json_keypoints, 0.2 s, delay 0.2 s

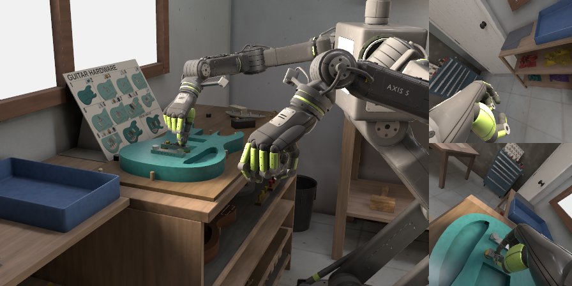R 554 4 90, 2 5 -100, 44 90 5, 0, tips 15 37 124, 16 57 125, 6 45 62, -10 43 56, -22 41 51. L 363 578 185, 0 0 -100, -92 -39 0, 11, tips 17 -28 106, 17 -65 108, 7 -44 74, -10 -40 66, -21 -39 59. Base. Camera 457 1360 496, 0 -96 -29, -100 -1 1
{"right": {"points": [551.8, -1.6, 210.0, 549.4, -4.5, 89.7, 558.3, 13.4, 90.8], "thumb": [15.0, 37.0, 124.1], "index": [15.9, 57.4, 125.1], "middle": [6.4, 45.1, 62.3], "ring": [-10.1, 43.2, 55.6], "little": [-21.6, 41.3, 51.0]}, "left": {"points": [363.8, 577.7, 305.4, 348.9, 571.7, 185.4, 377.9, 583.9, 185.4], "thumb": [17.4, -28.0, 106.2], "index": [17.3, -65.5, 108.3], "middle": [6.6, -43.6, 74.1], "ring": [-9.7, -39.9, 66.1], "little": [-21.1, -39.4, 59.2]}, "base": [0.0, 0.0, 0.000]}

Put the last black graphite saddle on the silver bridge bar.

{"right": {"points": [552.0, -1.8, 204.5, 549.6, -4.6, 84.2, 558.5, 13.3, 85.3], "thumb": [15.9, 49.3, 120.1], "index": [17.7, 45.7, 120.9], "middle": [6.4, 45.1, 62.2], "ring": [-10.2, 43.5, 55.3], "little": [-21.2, 41.3, 51.1]}, "left": {"points": [363.6, 577.5, 305.6, 348.8, 571.5, 185.6, 377.7, 583.7, 185.6], "thumb": [17.2, -28.0, 106.2], "index": [17.2, -65.2, 108.3], "middle": [6.5, -43.6, 73.7], "little": [-21.7, -39.5, 58.8]}, "base": [0.1, 0.0, 0.000]}
